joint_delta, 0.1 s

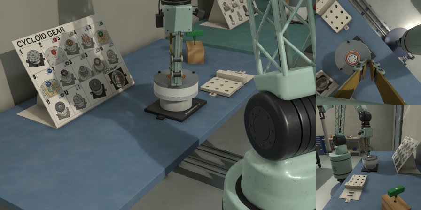R joints 102 17 130 0 33 109, -79 -520 139, 0 0 -100, 51 86 0, 14. Torso joints 31. Base. Camera 691 471 653, -52 -74 -44, -81 58 -2

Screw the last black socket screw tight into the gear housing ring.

R500501500500499305499 B500500500
